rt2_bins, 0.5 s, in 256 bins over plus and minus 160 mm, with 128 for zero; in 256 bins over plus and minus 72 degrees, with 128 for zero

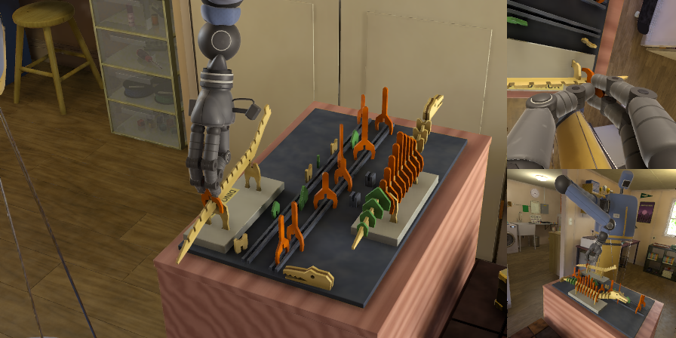R 502 -337 129, -21 -33 -92, -55 -74 39, 0, tips 0 -6 175, 15 9 178, -15 3 176. Base. Camera 284 -1552 927, 20 82 -53, 96 -27 -5

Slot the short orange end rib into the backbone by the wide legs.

0 129 130 127 125 130 133 254 128 128 128 128 128 128 128 127 127 128 128 128
